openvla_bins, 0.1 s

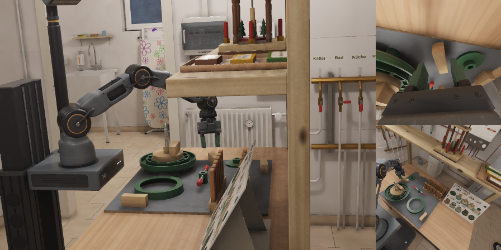R 100 87 2142, 9 100 0, 98 -8 18, 50. Base. Camera 657, -6 -97 -22

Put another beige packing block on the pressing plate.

129 129 130 128 128 128 137 128 128 128
